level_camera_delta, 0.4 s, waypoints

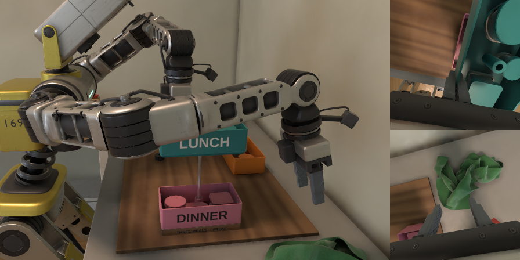R 231 326 581, 25 97 4, 15 0 -99, 56. L -36 280 796, -1 100 0, 15 0 -99, 3. Base. Camera 1310, 1 34 94, 100 -2 0

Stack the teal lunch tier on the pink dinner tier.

R500500500 L501575500499500499497 B500500500
